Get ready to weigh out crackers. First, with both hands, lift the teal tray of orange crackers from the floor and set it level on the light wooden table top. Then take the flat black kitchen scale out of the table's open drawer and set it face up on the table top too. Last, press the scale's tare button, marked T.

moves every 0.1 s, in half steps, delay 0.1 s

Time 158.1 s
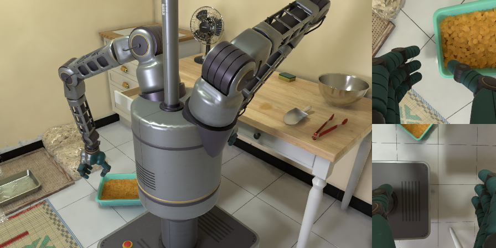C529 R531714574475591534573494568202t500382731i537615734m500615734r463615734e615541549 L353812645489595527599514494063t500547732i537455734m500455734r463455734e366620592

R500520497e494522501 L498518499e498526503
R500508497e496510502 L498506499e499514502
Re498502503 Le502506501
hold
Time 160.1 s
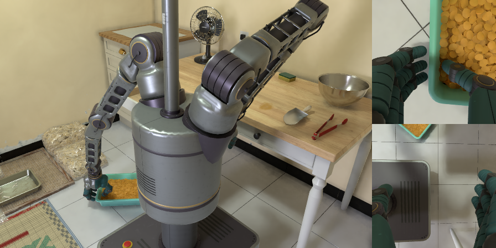C529 R531718574476591534573494568202t500382731i537615734m500615734r463615734e614546548 L353854641489595531599508509033t500533731i537472734m500472734r463472734e397671578

Lt500496500i500504500m500504500r500504500
Lt500496500i500504500m500504500r500504500
Lt500496500i500504500m500504500r500504500
Lt500496500i500504500m500504500r500504500
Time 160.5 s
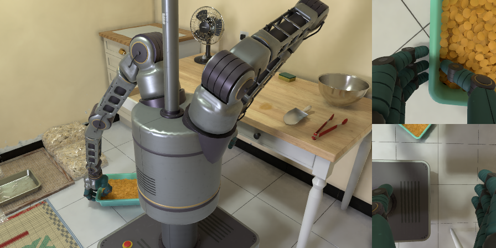C529 R531718574476591534573494568202t500382731i537615734m500615734r463615734e614546548 L353854641489594531599509510025t500530732i537477734m500477734r463477734e396671578

Lt500496500i500504500m500504500r500504500
Lt500496500i500504500m500504500r500504500
Lt500495500i500505500m500504500r500504500
Lt500495500i500499500m500504500r500504500
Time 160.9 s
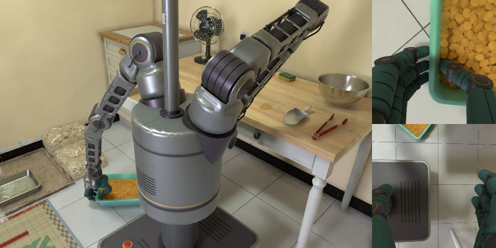C529 R531718574476591534573494568202t500382731i537615734m500615734r463615734e614546548 L353854641488594531599509510016t500526732i537480735m500481734r463481734e396671578

Lt500499500m500504500r500504500
Lm500505500r500505500
Lt500501499m500505500r500505500
Lm500505500r500505500
